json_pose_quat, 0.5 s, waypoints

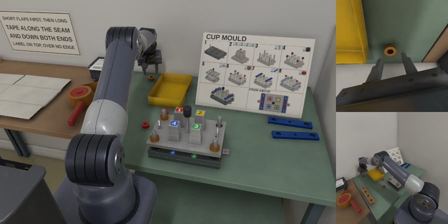R 791 127 51, 34 14 -93, -38 93 0, 47. Base. Camera -297 -297 681, 76 24 -61, 27 -96 -5
{"arm": {"position": [0.791, 0.127, 0.051], "rotation": [0.185, -0.189, 0.964, 0.035], "gripper": 0.047}, "base": [0.000, 0.000, 0.000]}

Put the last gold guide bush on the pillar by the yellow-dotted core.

{"arm": {"position": [0.789, 0.126, 0.028], "rotation": [0.184, -0.189, 0.964, 0.035]}, "base": [0.000, 0.000, 0.001]}
